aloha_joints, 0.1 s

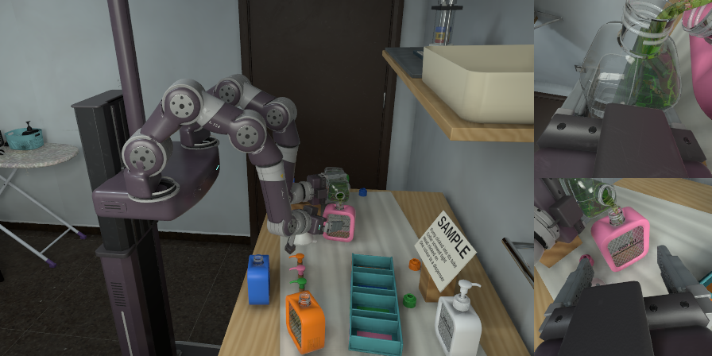R joints -11 41 65 64 -51 -62 8, 492 50 116, 49 79 -36, 85 -53 0, 94. L joints -12 60 40 86 41 -93 -82, 542 240 151, 87 49 -3, 0 -7 -100, 72. Torso joints 843. Base. Camera 518 -1069 742, -16 90 -40, 99 17 -3
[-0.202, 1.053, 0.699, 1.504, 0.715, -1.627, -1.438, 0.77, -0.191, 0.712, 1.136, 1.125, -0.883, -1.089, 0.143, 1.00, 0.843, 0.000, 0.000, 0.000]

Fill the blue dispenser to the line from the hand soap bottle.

[-0.202, 1.051, 0.698, 1.506, 0.716, -1.631, -1.455, 0.67, -0.191, 0.712, 1.137, 1.125, -0.883, -1.089, 0.142, 1.00, 0.843, 0.000, 0.000, 0.000]
